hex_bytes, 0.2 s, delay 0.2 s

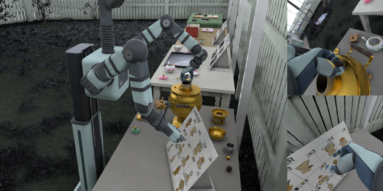R 172 679 980, 54 58 61, 51 35 -79, 20, tips 12 17 104, 13 62 105, 5 37 62, -8 33 56. L 277 636 1508, 12 99 -5, 93 -13 -36, 21, tips 19 -21 104, 20 -57 105, 4 -54 105, -8 -34 49. Base. Camera 1611, 0 44 90, 100 0 0

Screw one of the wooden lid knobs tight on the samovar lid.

800800800800800800C1080080080080080080080080080080080080080080080080080080090B7C983A8018007D780080D7BF80080080783D800800800
